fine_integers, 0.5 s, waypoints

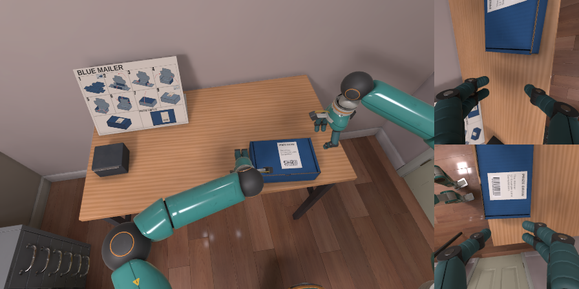R 540 -318 205, 1 1 -100, 96 -29 0, 52, tips 0 -35 145, 12 34 147, -12 34 147. L 560 -26 156, 55 -18 -82, -78 24 -58, 59, tips 0 39 145, 12 -37 147, -12 -38 146. Base. Camera 246 139 880, 50 -14 -85, -34 -94 -5
54021,-31822,20543,-25230,-18652,-147,5232,0,-3512,14547,1152,3426,14664,-1151,3434,14659,55987,-2560,15559,-15983,21731,-6968,5921,0,3884,14543,1151,-3738,14655,-1152,-3756,14642,0,0,0

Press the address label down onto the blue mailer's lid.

done
